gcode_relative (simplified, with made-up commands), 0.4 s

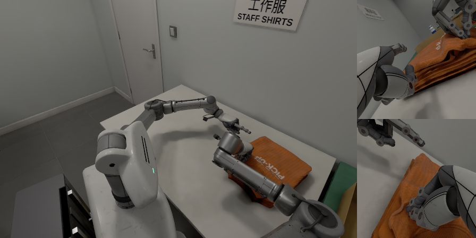R 604 67 78, 9 0 -100, 100 -1 9, 0, tips 18 48 132, 26 53 135, 6 44 131, -11 51 131. L 718 203 61, 16 -52 -84, -26 80 -54, 0, tips 27 -86 102, 29 -155 104, 6 -43 72, -11 -40 63. Base. Camera 52 -257 792, 40 67 -63, 85 -53 -2

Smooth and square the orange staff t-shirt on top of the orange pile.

T1 G91 G1 X5.0 Y-0.5 Z-0.5
